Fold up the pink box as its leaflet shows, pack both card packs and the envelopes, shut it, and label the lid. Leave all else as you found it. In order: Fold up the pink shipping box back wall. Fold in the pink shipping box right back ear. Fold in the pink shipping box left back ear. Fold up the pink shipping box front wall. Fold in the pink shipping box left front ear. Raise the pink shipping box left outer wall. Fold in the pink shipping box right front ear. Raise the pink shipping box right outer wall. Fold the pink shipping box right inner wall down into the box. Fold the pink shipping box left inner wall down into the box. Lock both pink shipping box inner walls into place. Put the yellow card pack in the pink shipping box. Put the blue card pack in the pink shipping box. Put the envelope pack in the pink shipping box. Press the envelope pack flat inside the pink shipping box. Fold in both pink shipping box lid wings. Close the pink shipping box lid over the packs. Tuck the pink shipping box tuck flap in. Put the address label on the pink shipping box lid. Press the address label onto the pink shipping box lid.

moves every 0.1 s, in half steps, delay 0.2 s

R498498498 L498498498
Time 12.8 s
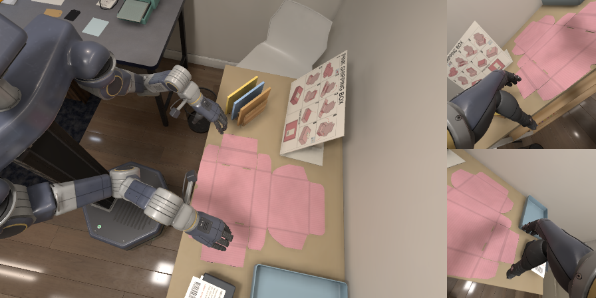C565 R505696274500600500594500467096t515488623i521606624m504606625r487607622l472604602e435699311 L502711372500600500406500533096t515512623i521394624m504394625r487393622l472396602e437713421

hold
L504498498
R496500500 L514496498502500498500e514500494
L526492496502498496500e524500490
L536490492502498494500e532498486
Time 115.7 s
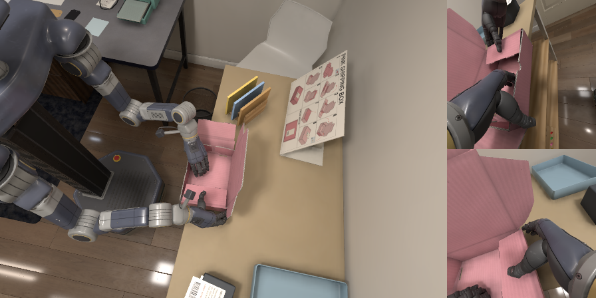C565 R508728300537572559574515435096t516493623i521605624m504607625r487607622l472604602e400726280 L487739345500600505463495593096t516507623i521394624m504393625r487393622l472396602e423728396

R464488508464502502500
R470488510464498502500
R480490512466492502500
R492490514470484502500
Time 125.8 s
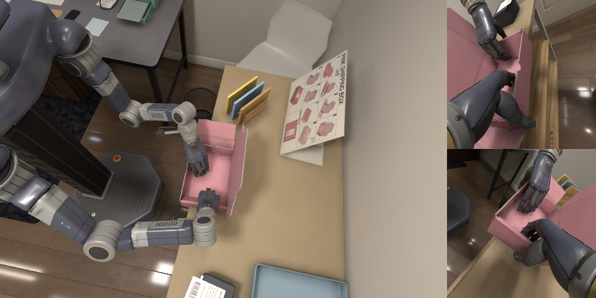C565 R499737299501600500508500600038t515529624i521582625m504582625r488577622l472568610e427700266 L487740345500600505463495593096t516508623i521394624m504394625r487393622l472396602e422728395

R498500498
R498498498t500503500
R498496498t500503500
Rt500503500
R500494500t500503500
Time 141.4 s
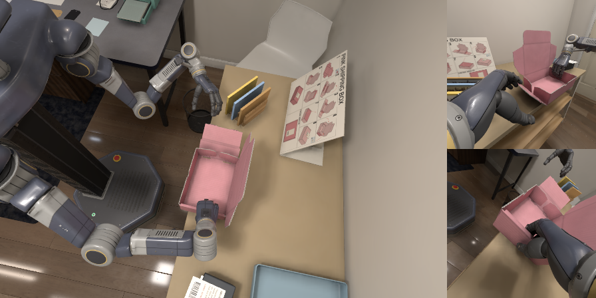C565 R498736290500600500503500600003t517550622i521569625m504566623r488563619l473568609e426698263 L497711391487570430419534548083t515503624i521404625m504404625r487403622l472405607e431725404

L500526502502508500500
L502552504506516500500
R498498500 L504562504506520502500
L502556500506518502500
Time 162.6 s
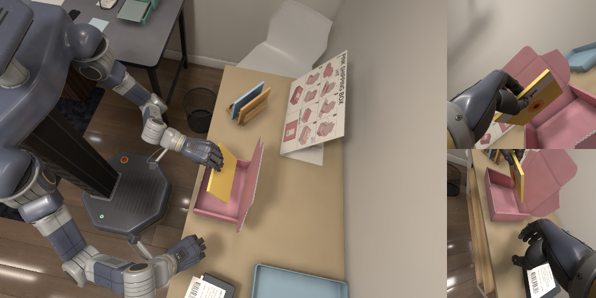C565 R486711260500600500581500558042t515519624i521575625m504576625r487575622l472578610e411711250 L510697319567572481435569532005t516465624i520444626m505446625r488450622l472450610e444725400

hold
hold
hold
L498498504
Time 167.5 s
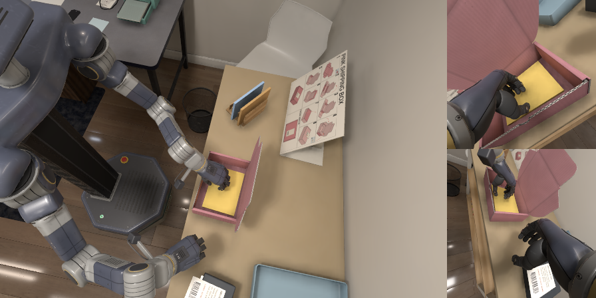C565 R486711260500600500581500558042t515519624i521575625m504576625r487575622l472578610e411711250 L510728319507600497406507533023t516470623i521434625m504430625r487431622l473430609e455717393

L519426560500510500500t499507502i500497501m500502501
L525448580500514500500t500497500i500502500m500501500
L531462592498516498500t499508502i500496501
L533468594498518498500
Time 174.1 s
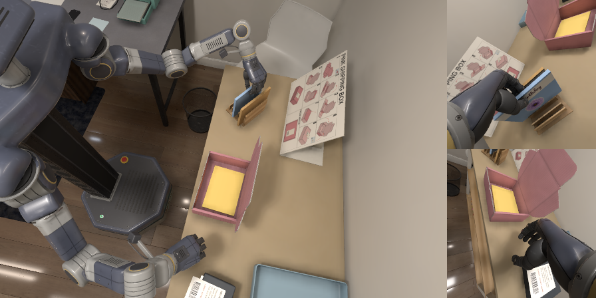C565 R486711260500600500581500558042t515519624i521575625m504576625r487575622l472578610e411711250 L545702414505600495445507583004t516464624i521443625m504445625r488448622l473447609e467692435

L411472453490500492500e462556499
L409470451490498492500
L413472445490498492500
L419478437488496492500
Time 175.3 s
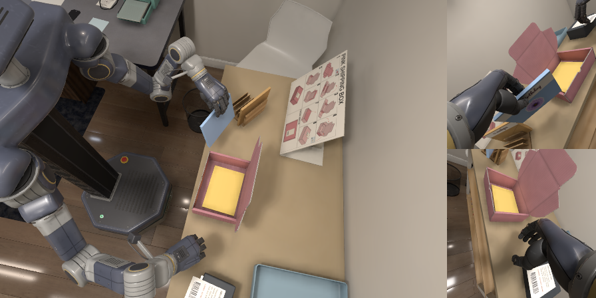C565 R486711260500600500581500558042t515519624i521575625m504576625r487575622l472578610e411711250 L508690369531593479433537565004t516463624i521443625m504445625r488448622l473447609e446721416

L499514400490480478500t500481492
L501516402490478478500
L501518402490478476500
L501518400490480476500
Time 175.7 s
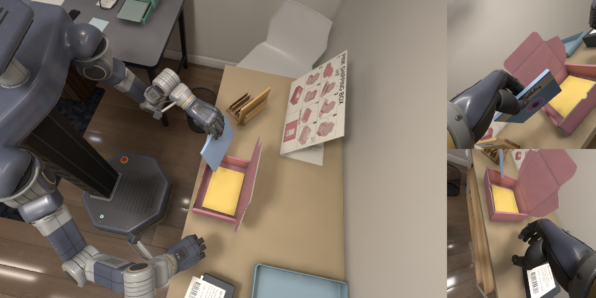C565 R486711260500600500581500558042t515519624i521575625m504576625r487575622l472578610e411711250 L508693347548585478431552550004t516464624i521443625m504445625r488448622l473447609e438727406

L503518400490480476500e498500466
L503516408490480478500e512494466
L499508444494488486500
L498500484498496494500
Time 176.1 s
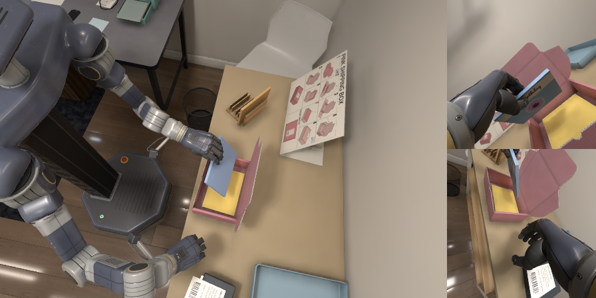C565 R486711260500600500581500558042t515519624i521575625m504576625r487575622l472578610e411711250 L509697324564574480434566535004t516464624i521443625m504445625r488448622l473447609e437728398

hold
hold
hold
hold
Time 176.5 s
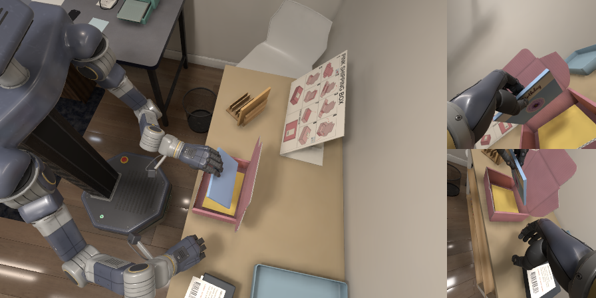C565 R486711260500600500581500558042t515519624i521575625m504576625r487575622l472578610e411711250 L509697319568571481436570532004t516464624i521443625m504445625r488448622l473447609e437728397

L500498504t499481493m501505498
L502498506
L500498506
hold
hold
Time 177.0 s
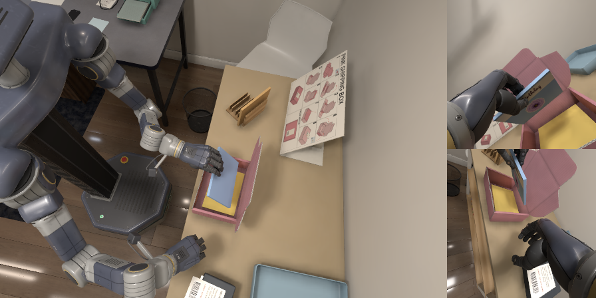C565 R486711260500600500581500558042t515519624i521575625m504576625r487575622l472578610e411711250 L509697320568571481436570532005t516464624i521443625m505445625r488448622l473447609e437728397

hold
L506532500498502490500
L514564500498506482500
L510574500498508480500
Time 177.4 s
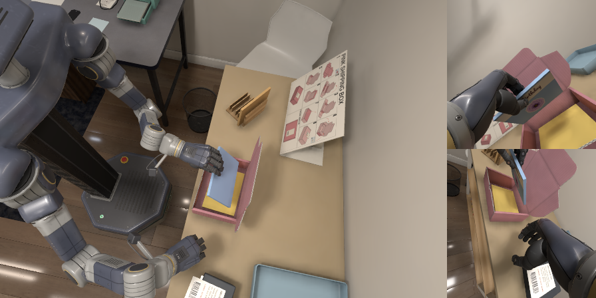C565 R486711260500600500581500558042t515519624i521575625m504576625r487575622l472578610e411711250 L510700320570569481438572532005t516464624i521443625m505445625r488448622l473447609e434729398

L506564500498506482500
L500556500498502486500
L498548502496500490500
L498544502496500490500
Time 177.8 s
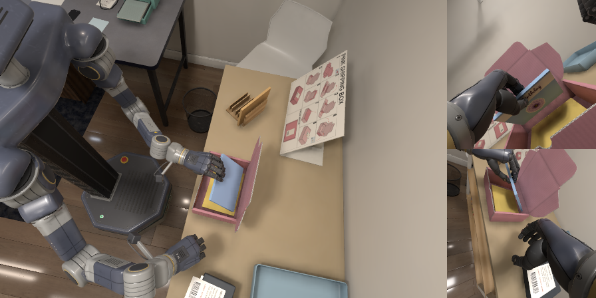C565 R486711260500600500581500558042t515519624i521575625m504576625r487575622l472578610e411711250 L513714319577559477449579533005t516464624i521443625m505445625r488448622l473447609e420732402

L498540504498500490500
L498524502
L498506502
hold
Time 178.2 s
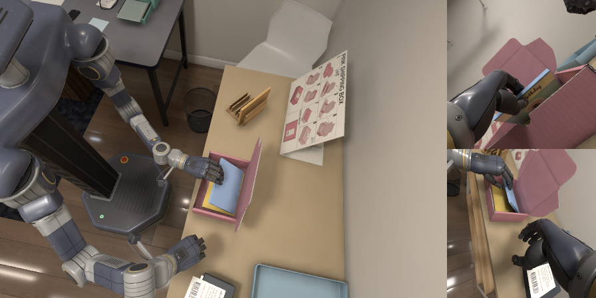C565 R486711260500600500581500558042t515519624i521575625m504576625r487575622l472578610e411711250 L512723319580555476453583532005t516464624i521443625m505445625r488448622l473447609e415733403

hold
hold
L498500504498498510500t499485495i499509497m500503499
L498502504496496522500t499495499i500503499m500501500r500501499
L498502502496494528500t500501500i500499500m500499500r500499500l500499500
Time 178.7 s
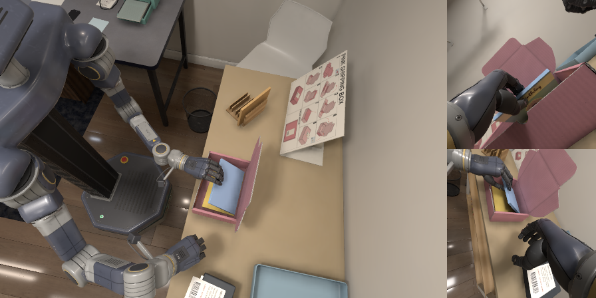C565 R486711260500600500581500558042t515519624i521575625m504576625r487575622l472578610e411711250 L512723319579557476451581531005t516464624i521443625m505445626r488448622l473447609e415733403

L498504500498496530500t500501500i500497500m500498500r500498500l500497500
L498504500498496530500t500502499i500496500m500496500r500496500l500496500
L496504502498496528500t500502499i500495500m500495500r500495500l500495500
L496506502502496528500t500511499i500489500m500487500r500486500l500483500
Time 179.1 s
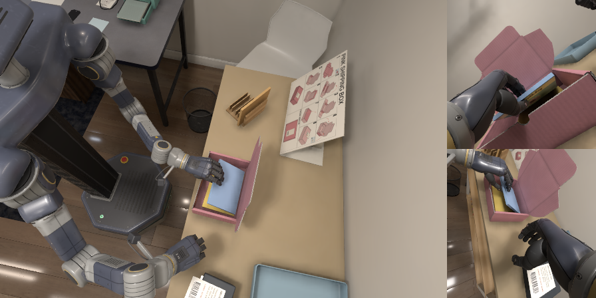C565 R486711260500600500581500558042t515519624i521575625m504576625r487575622l472578610e411711250 L512725319565572478433569527011t515468625i521441625m505443626r488446621l473445609e421732402

L498508500508498528500t500517499i500486500m500486499r500482500l499483501
L500508500510500528500t500517499m500487499l500488500
L500510502510500530500t500512499m500493500r500491500l500492500
L498510502510500530500t500506500
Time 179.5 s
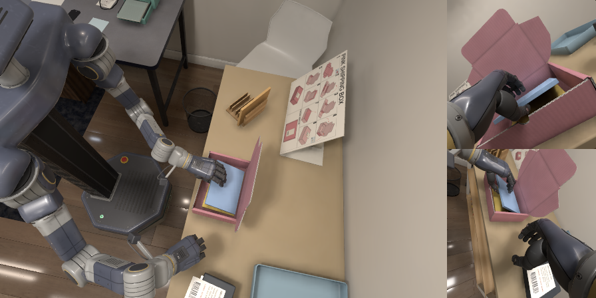C565 R486711260500600500581500558042t515519624i521575625m504576625r487575622l472578610e411711250 L511727319549585482420552529042t515484623i521427625m505428625r488428621l472427610e430730399

L498510500510500528500
L498514500512500530500t499499501m499500500
L498518500512500534500t500497501e552474483
L498518502512500534500t500497501
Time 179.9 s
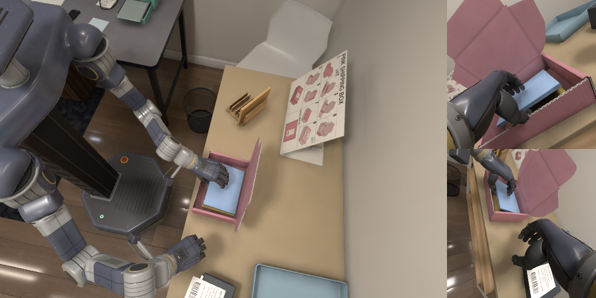C565 R486711260500600500581500558042t515519624i521575625m504576625r487575622l472578610e411711250 L510730319528595490410530532049t515489624i521425625m504425625r488424621l472423610e439726395

L498516502510500532500t500497500
L498510502506500520500t500495500
hold
hold
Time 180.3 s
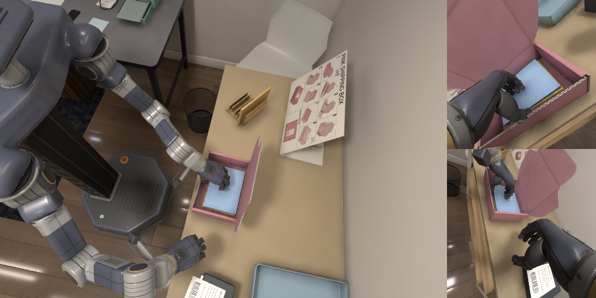C565 R486711260500600500581500558042t515519624i521575625m504576625r487575622l472578610e411711250 L509734319507600497406507534044t515485624i521425625m504425625r488424621l472423610e448722391

hold
L500452502t500496500i500504500m500504500r500504500l500502500
L502408506500502500500t500495500m500505500r500505500l500503500
L508400524500506500500i500505500m500505500r500505500l500504500
L519414546500508498500t500496500i500504500m500504500r500505500l500503500
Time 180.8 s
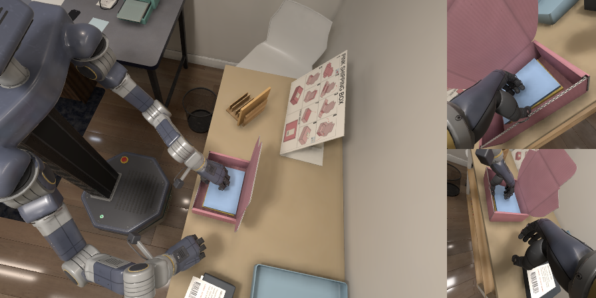C565 R486711260500600500581500558042t515519624i521575625m504576625r487575622l472578610e411711250 L509727319507600497406507534038t515480624i521427625m504427625r488427621l472424610e452718389

L529434572500514498500t500496500r500503500l500504500
L537454588498518498500l500504500
L541464595498518498500t501486497i499507499m500504499
L541468595500518498500t500496499i500502500m500501500e515490552
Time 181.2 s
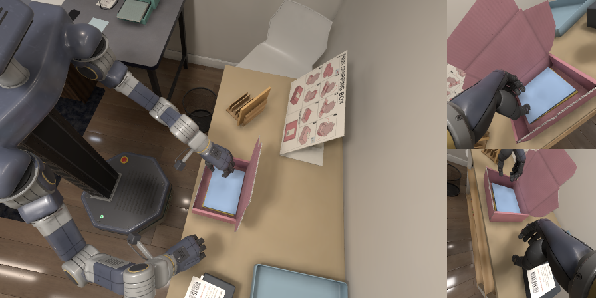C565 R486711260500600500581500558042t515519624i521575625m504576625r487575622l472578610e411711250 L514711331507600497410508542028t515475624i521432625m504432625r488432621l472428610e457715394

L541468593500518498500t500502500i500499500
L541468595498520498500
L541470595498520498500
L541472595500518498500t500502501
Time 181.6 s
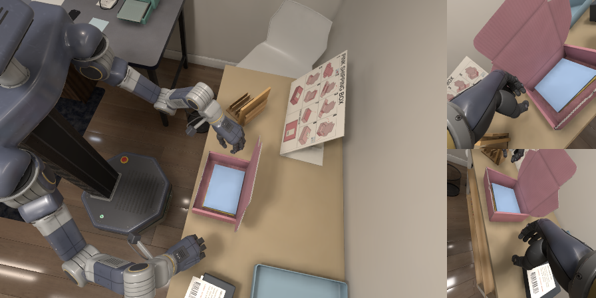C565 R486711260500600500581500558042t515519624i521575625m504576625r487575622l472578610e411711250 L524704352509600495417510554022t515471623i521434625m504433625r488432621l473430610e460712405

L541478595500518498500
L543486597498520498500
L545492597498520498500
L545496597500520496500
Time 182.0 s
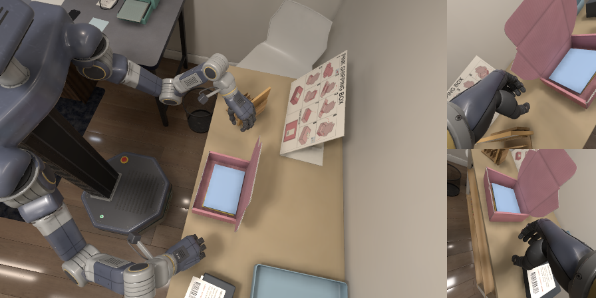C565 R486711260500600500581500558042t515519624i521575625m504576625r487575622l472578610e411711250 L533698372509599493426511566026t515474624i521433625m504433625r488432621l472430610e464707414

L543498597500520496500
L543500597500518498500
L545500597500518498500
L541498589500518496500
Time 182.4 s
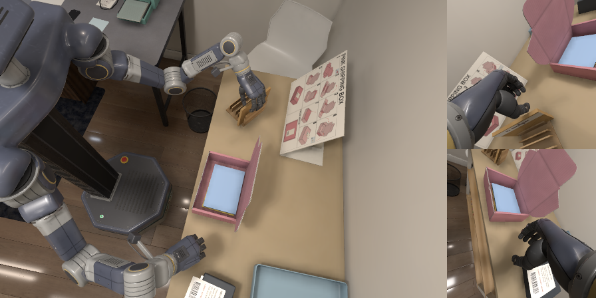C565 R486711260500600500581500558042t515519624i521575625m504576625r487575622l472578610e411711250 L544698394509599490437513576026t515474625i521433625m504433625r488432621l472430610e467699423

L523498556500512496500
L506500518500504498500
L498500500
hold
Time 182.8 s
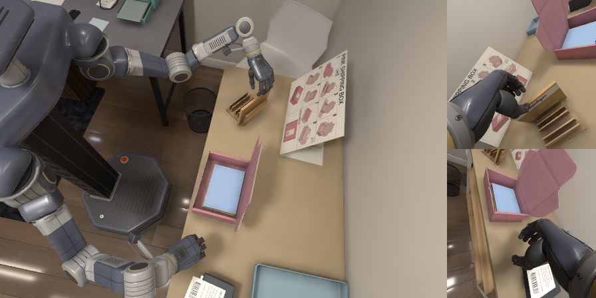C565 R486711260500600500581500558042t515519624i521575625m504576625r487575622l472578610e411711250 L551698409510599489446515583026t515474625i521433625m504433625r488432621l472430610e470691428

hold
hold
L498500498
hold
L496498498
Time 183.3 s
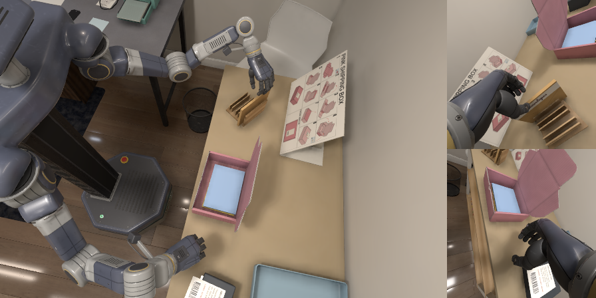C565 R486711260500600500581500558042t515519624i521575625m504576625r487575622l472578610e411711250 L551698409510599489445515582026t515474625i521433625m504433625r488432621l472430610e470691427

hold
hold
hold
L500524496500498500500
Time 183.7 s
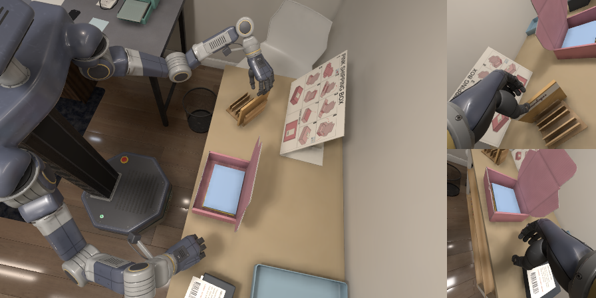C565 R486711260500600500581500558042t515519624i521575625m504576625r487575622l472578610e411711250 L551698409510599489445515582026t515474625i521433625m504433625r488432621l472430610e470691427

L502550494
L502554496
L500544498
L498538498
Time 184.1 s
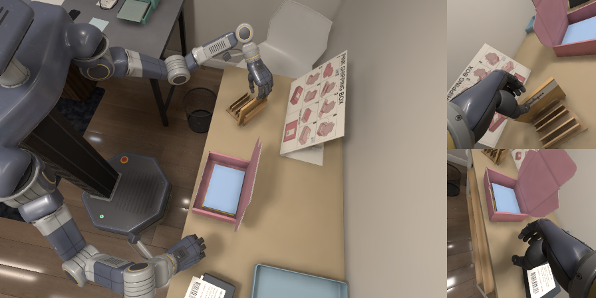C565 R486711260500600500581500558042t515519624i521575625m504576625r487575622l472578610e411711250 L551706408510599489445514582026t515474625i521433625m504433625r488432621l472430610e468696426

L498534498
L498520500
L498506500
hold
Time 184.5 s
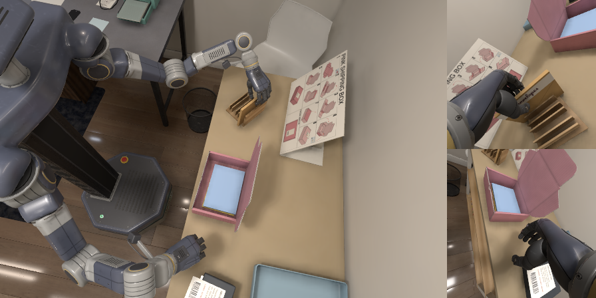C565 R486711260500600500581500558042t515519624i521575625m504576625r487575622l472578610e411711250 L551714408510599489445514582026t515474625i521433625m504433625r488432621l472430610e466699425

hold
hold
hold
L498496500
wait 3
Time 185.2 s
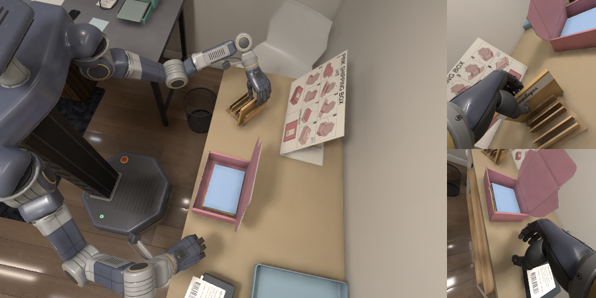C565 R486711260500600500581500558042t515519624i521575625m504576625r487575622l472578610e411711250 L551713408510599489445514582026t515474625i521433625m504433625r488432621l472430610e467699425

L498498500502498502500t500494500i500504500m500505500r500505500l500505500
L500498498504498504500
L502498496506500506500t500494500i500504500m500505500r500505500l500506500
L502498496506502506500t500495500i500504500m500505500r500505500l500506500
L500498496506500504500t500495500i500504500m500505500r500505500l500506500
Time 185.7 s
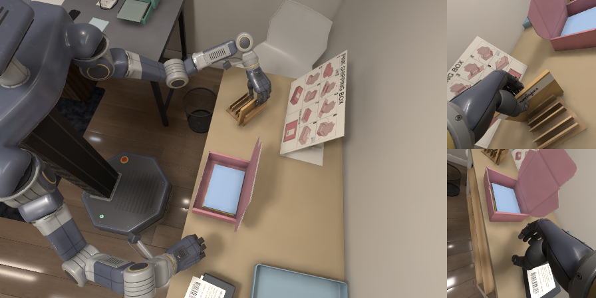C565 R486711260500600500581500558042t515519624i521575625m504576625r487575622l472578610e411711250 L552713407507599492444511582016t515468625i521437625m504438625r488437621l472436610e468697425

L500500496506500504500t500495500i500504500m500505500r500505500l500506500
Lt500495500i500504500m500505500r500505500l500506499
Lt500500499m500501500r500505500l500506499
Lt500491497i500503499m501502499l500502500
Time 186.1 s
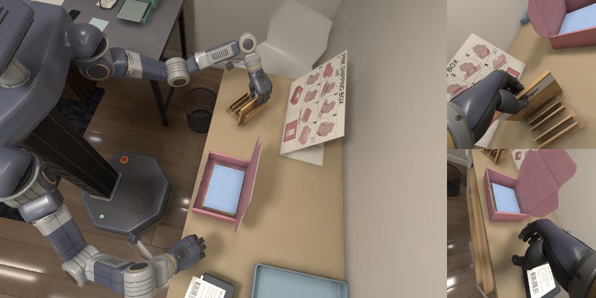C565 R486711260500600500581500558042t515519624i521575625m504576625r487575622l472578610e411711250 L552713407504600496444506582007t515464625i521441625m504443626r488443622l472443609e469695425

Lt501483493i499506497m501503497
L498498500t502477491i499509496m500505497
Lr500504498
L498492500t502481492i500510496
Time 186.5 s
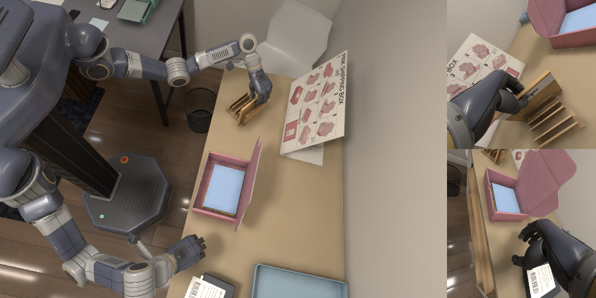C565 R486711260500600500581500558042t515519624i521575625m504576625r487575622l472578610e411711250 L552713407504600496444506582005t516462624i521441625m504443625r487445622l472445609e469695425

L498474500r501504498
L498450500m501506498
L496430500498500498500
L488422498496500498500e512468512
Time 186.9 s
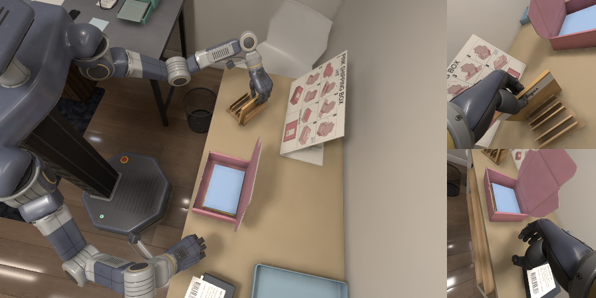C565 R486711260500600500581500558042t515519624i521575625m504576625r487575622l472578610e411711250 L552708407504600496444506582005t516462624i521441625m504444625r488446621l472445609e470693425

L458438481494498494500
L425460459492500492500
L409470449490500492500
L407470447488500490500t500481493i499511496r500502499
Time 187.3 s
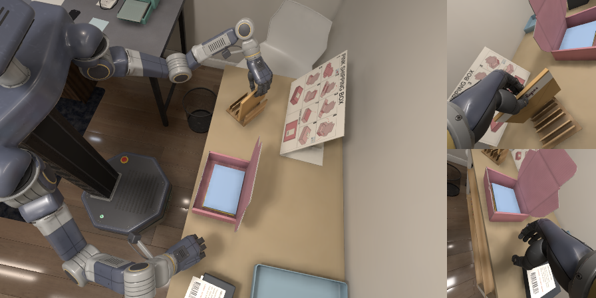C565 R486711260500600500581500558042t515519624i521575625m504576625r487575622l472578610e411711250 L544695402508599492444512582004t517462624i521441625m504444625r488447621l472445609e469695426

L411474441488496490500
L419478433488492490500
L431486421488486490500
L443494409488480488500
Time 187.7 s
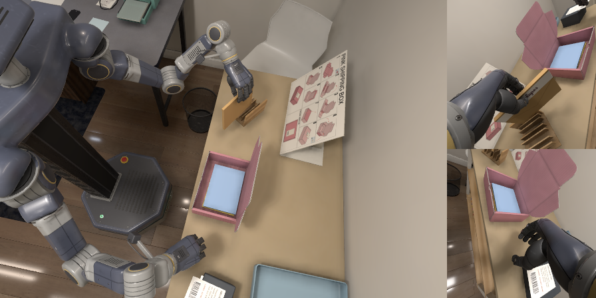C565 R486711260500600500581500558042t515519624i521575625m504576625r487575622l472578610e411711250 L526690389517597484443523579004t516462624i521441625m504444625r488447621l472445609e461708421

L455502403488476486500
L461506401488476484500
L469508398488476482500
L475512398488476480500
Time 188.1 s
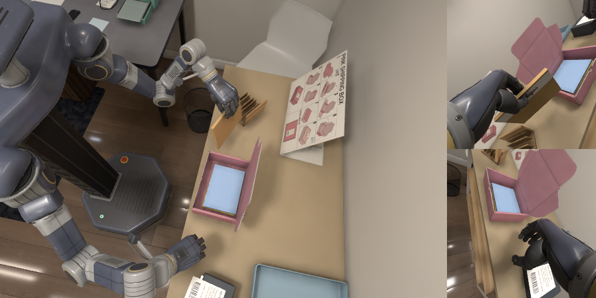C565 R486711260500600500581500558042t515519624i521575625m504576625r487575622l472578610e411711250 L516690368530593479434536565004t516462624i521441625m504444625r488447621l472445609e451719411

L479516398488478478500
L481516398488478476500t499482493m500506497
L483518398490478474500
L483518398490478474500
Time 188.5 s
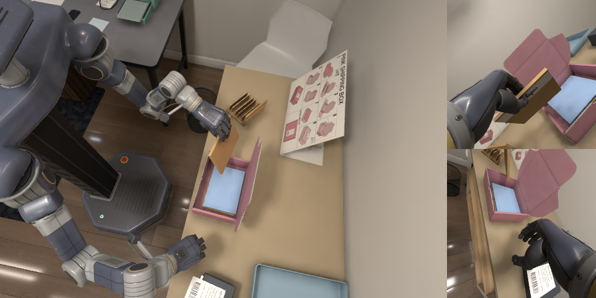C565 R486711260500600500581500558042t515519624i521575625m504576625r487575622l472578610e411711250 L512693345548585478430552549004t516462624i521441625m504444625r488447621l472445609e439727401

L483518398490478474500
L483516404490478476500
L489508442492486484500
L496500484
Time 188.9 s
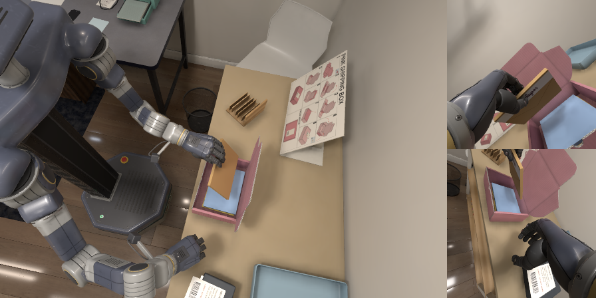C565 R486711260500600500581500558042t515519624i521575625m504576625r487575622l472578610e411711250 L509697322566573482435568534004t516462624i521441625m504444625r488447621l472445609e432729394

hold
hold
hold
hold
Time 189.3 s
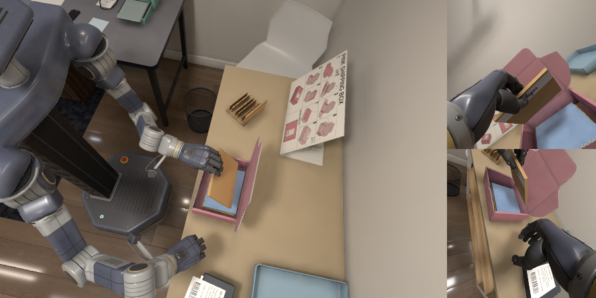C565 R486711260500600500581500558042t515519624i521575625m504576625r487575622l472578610e411711250 L509697320568571482436570531004t516462624i521441625m504444625r488447621l472445609e432729393

L500498504
L500498506
hold
hold
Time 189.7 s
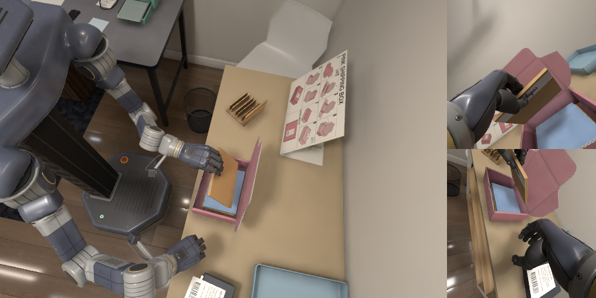C565 R486711260500600500581500558042t515519624i521575625m504576625r487575622l472578610e411711250 L509697320568571482436570531004t516462624i521441625m504444625r488447621l472445609e432729393

Lt498482493r500501500
hold
L504516500502504492500
L510548498504508482500r501503499
L510566500502508478500
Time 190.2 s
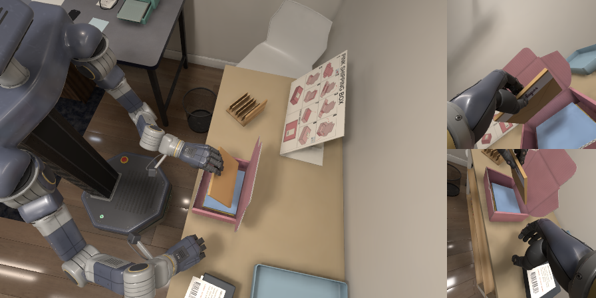C565 R486711260500600500581500558042t515519624i521575625m504576625r487575622l472578610e411711250 L509697320569570482436570532004t516462624i521441625m504444625r487446622l472445609e430730394

L504562500500508480500
L500554502500504484500
L496548502498502486500
L494544502496500486500
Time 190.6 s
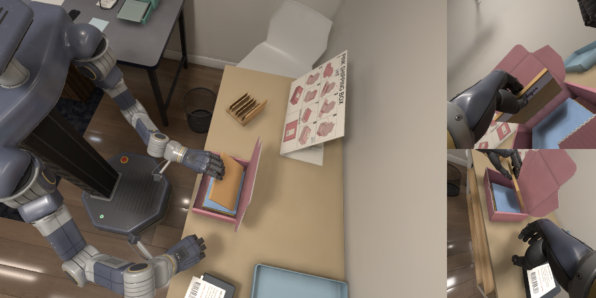C565 R486711260500600500581500558042t515519624i521575625m504576625r487575622l472578610e411711250 L512710319577560479449578536005t516462624i521441625m504444625r488447622l472445609e418733400

L494544504496500486500
L496534502496500490500
L498514502498500494500
L498500502500500498500
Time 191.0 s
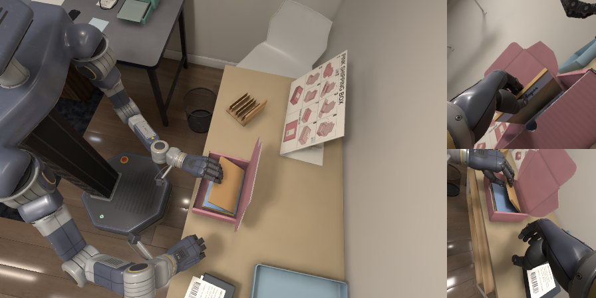C565 R486711260500600500581500558042t515519624i521575625m504576625r487575622l472578610e411711250 L511721319582552477457583535004t516462624i521441625m504444625r488447622l472445609e412733402

hold
hold
L500498502498496514500t499491497i500506498m500503498r500501499
L502500502494494528500t501500500i500501500m500501500r500501500
